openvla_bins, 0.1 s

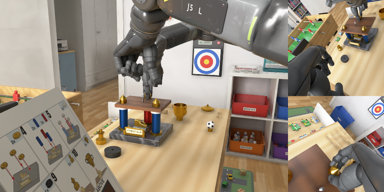R 14 -5 977, -1 97 26, 4 -26 96, 16, tips 15 31 124, 24 62 125, 5 61 125, -10 42 56, -22 42 51. L 1 -25 592, 12 94 32, 53 22 -82, 28, tips 16 -17 107, 16 -76 108, 6 -44 74, -10 -40 66, -21 -39 60. Base. Camera 1125, 0 -97 -25

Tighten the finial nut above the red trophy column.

128 128 128 128 126 127 6 126 120 130 129 132 129 128 132 129 128 128 128 128 128 128 128 128 128 128 128 128 73 128 128 128 128 128 128 128 128 128 128 128 128 128 128 128 128 128 128
